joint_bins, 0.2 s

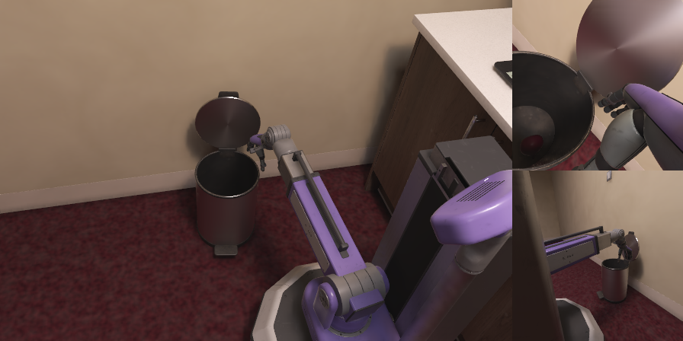R joints 82 99 76 3 -64 -5, 164 -644 418, 0 3 -100, 22 -98 -3, 93, tips 15 -8 122, 21 101 120, 4 103 123, -13 101 120, -28 100 99. Torso joints 36. Camera 538 564 1714, -20 -65 -73, -97 23 6

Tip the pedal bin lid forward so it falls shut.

141 135 132 131 126 123 255 128 128 128 128 128 128 128 128 128 128 129 128 128 128 128 128
